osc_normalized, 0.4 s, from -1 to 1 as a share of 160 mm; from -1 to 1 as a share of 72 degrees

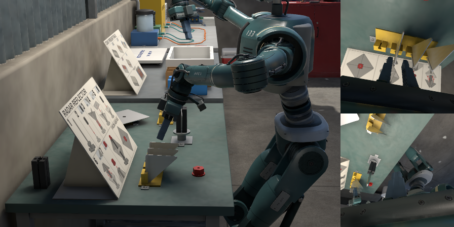R 344 -248 354, -24 25 -94, -71 -70 0, 0. L 412 281 123, 39 0 -92, 1 100 1, 22. Base. Camera 260 1831 664, 8 -95 -29, -100 -7 -2

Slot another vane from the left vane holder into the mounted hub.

[0.000, 0.000, 0.000, 0.000, 0.000, 0.000, 1.00, 0.001, -0.001, -0.023, 0.000, 0.000, 0.000, 0.60, 0.000, 0.000, 0.000]
